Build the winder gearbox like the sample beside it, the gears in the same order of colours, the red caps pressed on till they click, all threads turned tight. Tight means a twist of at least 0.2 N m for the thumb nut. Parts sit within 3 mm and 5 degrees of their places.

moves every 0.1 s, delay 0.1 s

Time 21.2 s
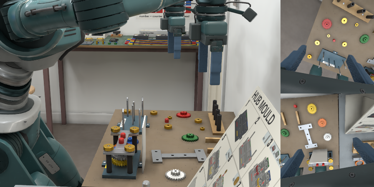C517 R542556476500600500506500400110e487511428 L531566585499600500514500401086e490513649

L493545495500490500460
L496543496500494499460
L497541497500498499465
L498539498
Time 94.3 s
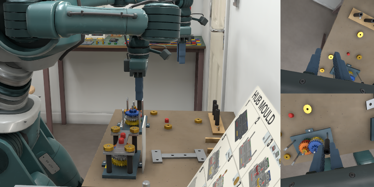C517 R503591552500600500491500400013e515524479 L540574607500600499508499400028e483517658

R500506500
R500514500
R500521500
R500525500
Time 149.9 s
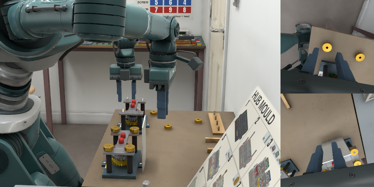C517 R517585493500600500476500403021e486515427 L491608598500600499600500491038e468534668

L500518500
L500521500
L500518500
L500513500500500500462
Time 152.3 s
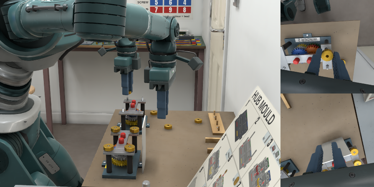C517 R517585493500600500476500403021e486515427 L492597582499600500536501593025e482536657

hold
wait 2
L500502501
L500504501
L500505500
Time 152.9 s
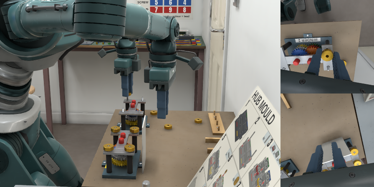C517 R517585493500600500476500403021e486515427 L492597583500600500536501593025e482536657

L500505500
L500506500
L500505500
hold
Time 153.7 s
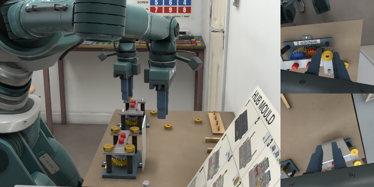C517 R517585493500600500476500403021e486515427 L492600583500600499557501582025e482536657

L500500500500552500500e503491499
L500500500500553500500
L500500500500553499500
L500500500500553499500e503489499
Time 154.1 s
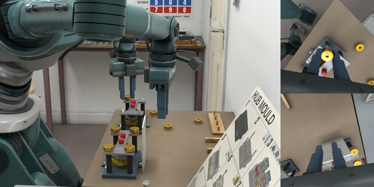C517 R517585493500600500476500403021e486515427 L492600583499600499597501526025e483533657

L500500500501552500500
L500500500501552500500
L500500500500553500500
L500500500500553500500
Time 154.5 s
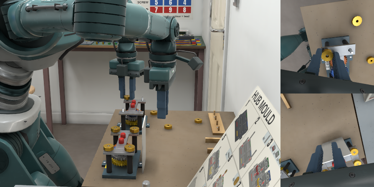C517 R517585493500600500476500403021e486515427 L492600583500600500580500440025e484529656

L500500500500553500500
L500500500500553500500e503491497
L500500500501553500500
L500500500501553500500
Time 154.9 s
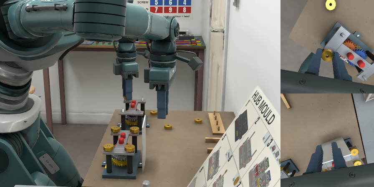C517 R517585493500600500476500403021e486515427 L492600583500600499511499401025e486525656

L500500500500553500500
L500500500500553500500e503490497
L500500500501552499500
L500500500500553499500
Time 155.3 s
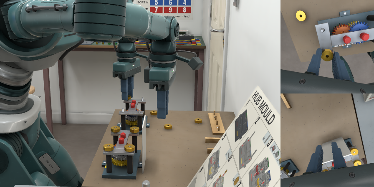C517 R517585493500600500476500403021e486515427 L492600583500600499436499423025e487522654

L500500500500550500500
L500499500501535500500
L500500500500520500510
L500500500500509500508
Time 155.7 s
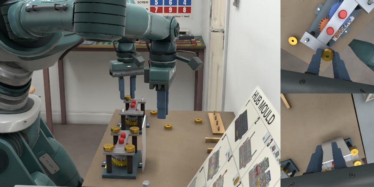C517 R517585493500600500476500403021e486515427 L492600583500600500404500472025e487520654

hold
hold
L500500500500496500500
L500500500500476500500
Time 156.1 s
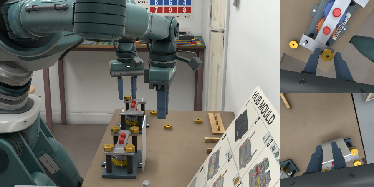C517 R517585493500600500476500403021e486515427 L492600583500600500402500479033e487520654

L500500500500453500500e499505501
L501500500500443500500
L500500500500441500500
L500500500499441500500
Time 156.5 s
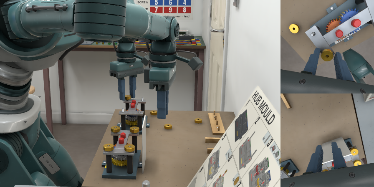C517 R517585493500600500476500403021e486515427 L492600583500600500438500421033e486523655

L500500500499442500500e497506503
L500500500500442500500
L500500500500441500500
L500500500500441500500
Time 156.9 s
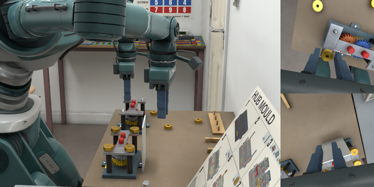C517 R517585493500600500476500403021e486515427 L492600583500600500523500403033e485527656

L500500500499442500500e497507502
L500500500499442500500
L499500500500442500500
L500500500500442500500
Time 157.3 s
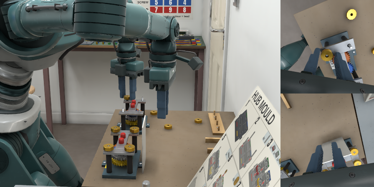C517 R517585493500600500476500403021e486515427 L492600583500600499590500457033e484531657

L500500500499442500500e497506502
L500501501500442500500
L500500500500442500500
L500500500500441500500
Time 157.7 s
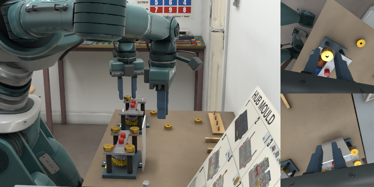C517 R517585493500600500476500403021e486515427 L492600583500600500590500543033e483535657

L500500500500441500500
L500500500500441500500e497507502
L500500500500442500500
L500500500500442500500
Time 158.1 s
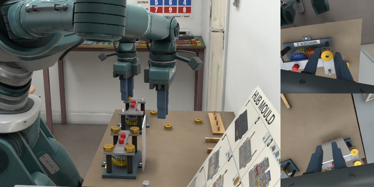C517 R517585493500600500476500403021e486515427 L492600583500600500522500598033e481539657

L500501500500442500500e497508501
L500501500500442500500
L500500500500441499500
L500500500500442500500e497508500
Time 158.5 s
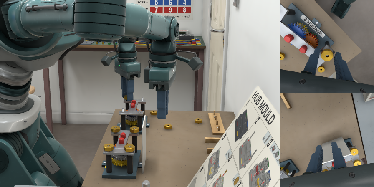C517 R517585493500600500476500403021e486515427 L492600583500600500438500578033e480543657

L500500500500446500467
L500500500500466500500
L499500500500488500500
hold
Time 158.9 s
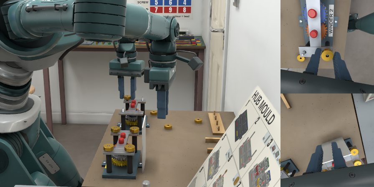C517 R517585493500600500476500403021e486515427 L492600583500600500404500526025e479545657

hold
hold
L500500500500525500500
L500500500500549500500
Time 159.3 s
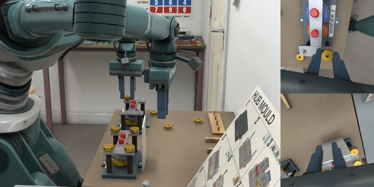C517 R517585493500600500476500403021e486515427 L492600583500600500408500540025e479544657

L500500500500557500500e504489501
L500500500500558500500
L500500500500558500500
L500500500500558500500
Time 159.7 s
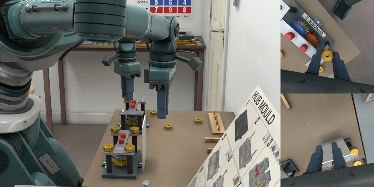C517 R517585493500600500476500403021e486515427 L492600583500600499462500592025e480541657

L500500500500558500500e504489499
L500500500500557500500
L500500500500557500500
L500500501500557500500
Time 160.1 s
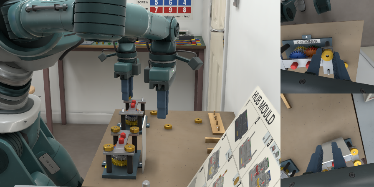C517 R517585493500600500476500403021e486515427 L492600582499600499556501583025e482537657

L500500501501557499500e504490498
L500500501501557499500
L500500501500558500500
L500500501500558500500
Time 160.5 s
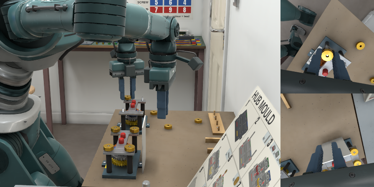C517 R517585493500600500476500403021e486515427 L492600582500600499598500520025e483533657

L500500501501557500500e504490498
L500500501501557500500
L500500500500557499500
L501499500500557499500
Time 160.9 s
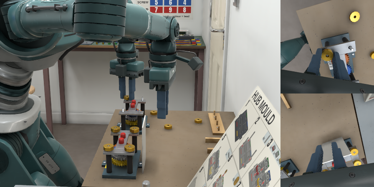C517 R517585493500600500476500403021e486515427 L492600583500600499571500430025e484529656

L501499500501558500500e504490498
L501499500501558500500
L501499500500558499500
L501499500500557499500e503489497
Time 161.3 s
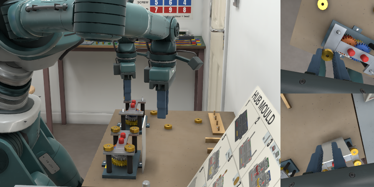C517 R517585493500600500476500403021e486515427 L492601583499600499502499400025e485526656

L501499500501558499500
L501499500501558500500
L501499499500557500500
L501499499500554499500
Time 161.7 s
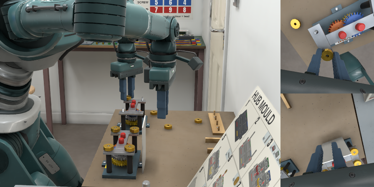C517 R517585493500600500476500403021e486515427 L492601583499600500424499435025e487522655

L501499499500539499500e502493498
R500500500 L501499499500521499510
L501499499500509499508
hold
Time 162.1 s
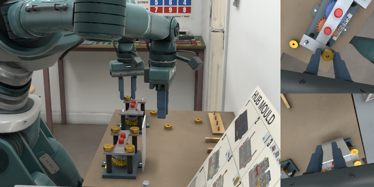C517 R517585493500600500476500403021e486515427 L492600583500600500402500480033e487520654

hold
L499501500500495500500
L499501500500475501500
L500500500499453501500e498505501
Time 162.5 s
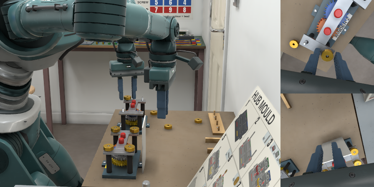C517 R517585493500600500476500403021e486515427 L492601583500600500404500473033e488520654

L500500501499443500500
L500500501500442500500
L500500500500442500500
L500500500500442500500
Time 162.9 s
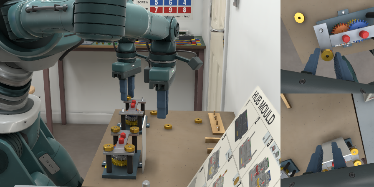C517 R517585493500600500476500403021e486515427 L492600583500600499457499410033e486523655

L499500500500441500500e498508502
L500500500499441500500
L500500500499441500500
L500500500500442500500e499505501
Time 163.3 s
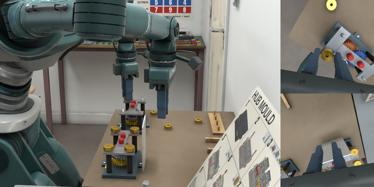C517 R517585493500600500476500403021e486515427 L492600583500600499554500416033e485529656

L500500500500442500500
L500500500499441500500
L500501500499442500500
L500500500500442500500
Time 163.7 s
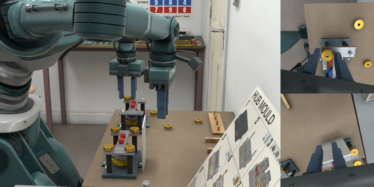C517 R517585493500600500476500403021e486515427 L492600583500600499598500478033e484531657

L500500500500442500500e498506502
L500500500500442500500
L500500500500442500500
L500500500500442500500
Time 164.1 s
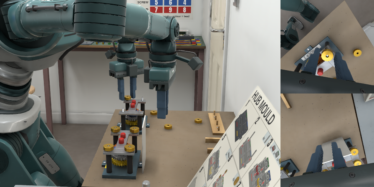C517 R517585493500600500476500403021e486515427 L492600583500600500571500570033e482536657

L500500500499442500500e497507500
L500500501499441500500
L500500500500441500500
L499501500500442500500
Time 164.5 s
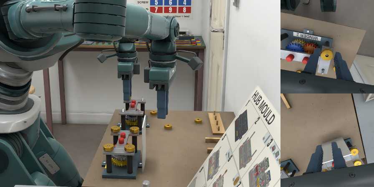C517 R517585493500600500476500403021e486515427 L492600583500600499489501599033e481540658

L500501500500442500500e497508500
L500500500500442500500
L500500500500442500500
L500500500500445500467e498507499
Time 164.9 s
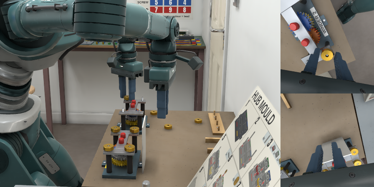C517 R517585493500600500476500403021e486515427 L492600583500600499416500555033e479544657

L500500500500466500500
L500500500500489500500
hold
hold
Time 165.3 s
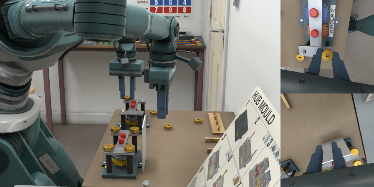C517 R517585493500600500476500403021e486515427 L492600583500600500404500527023e479545657

hold
L500500500500525500500
L500500500500549500500
L500500500500557500500
L499500500500557500500e504489500
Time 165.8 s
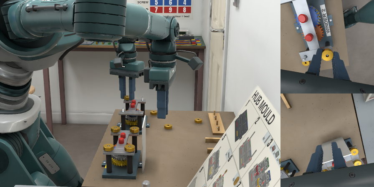C517 R517585493500600500476500403021e486515427 L492600583500600499420500560023e479543657

L499500500500558500500
L499500500501557500500
L499500500501558500500
L499500500500557500500e504489498
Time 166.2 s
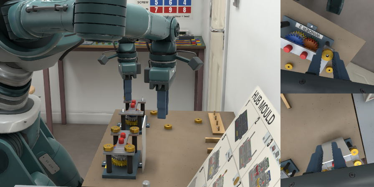C517 R517585493500600500476500403021e486515427 L492600583500600499495501600023e481539657

L499500500501557500500
L499500501501558500500
L499500501501558500500
L500500501501557500500
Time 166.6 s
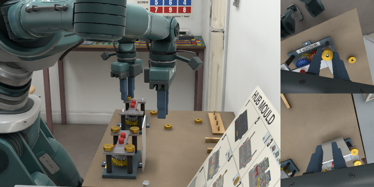C517 R517585493500600500476500403021e486515427 L492601582500600499581501559023e483535657

L500500501501557500500e504490498
L500500501501558500500
L500500501501558500500
L500500501501557499500
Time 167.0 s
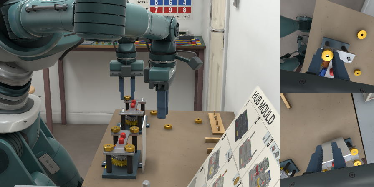C517 R517585493500600500476500403021e486515427 L492601582499600499597500476023e484531657

L501500501501558499500e504489498
L501500501501557500500
L501500501501557500500
L501500500500557499500
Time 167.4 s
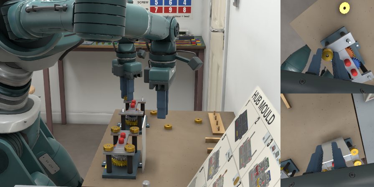C517 R517585493500600500476500403021e486515427 L492601583499600499553500415023e485528656

L501500500500558499500e503490497
L501500500501558499500
L501500500501558499500
L501500500500557499500
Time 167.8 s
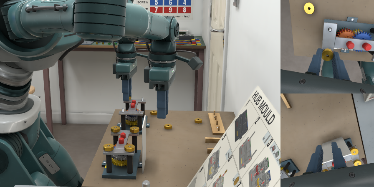C517 R517585493500600500476500403021e486515427 L492601583500600499468499405023e486524655

L501500499500557500500e504489495
L501500499501555499500
L501500499500539499500
L501500499500521500510
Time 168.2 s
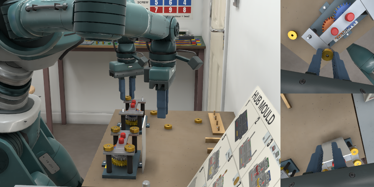C517 R517585493500600500476500403021e486515427 L492601583499600500405499469023e487520654

L501500499500508500500
hold
hold
L499500500500496500500
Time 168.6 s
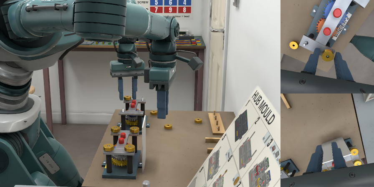C517 R517585493500600500476500403021e486515427 L492601583499600500402499481033e488519653

L499500500500476500500
L500500500500453500500
L500500500499443500500
L500500500500442500500e498507503
